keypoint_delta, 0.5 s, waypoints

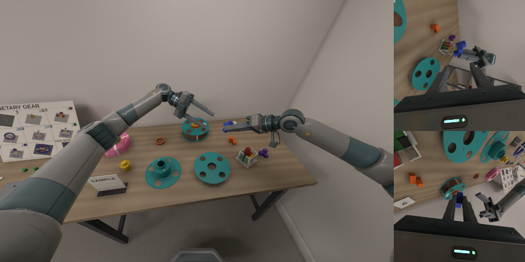R 159 427 498, -71 54 45, -70 -62 -35, 19. L 54 386 514, 85 38 -37, 45 -89 12, 65. Base. Head 0 41. Camera 607, 0 66 75, 100 0 0

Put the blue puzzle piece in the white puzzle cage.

R457484481495495498504516486 L500500500 B500500500 E499500
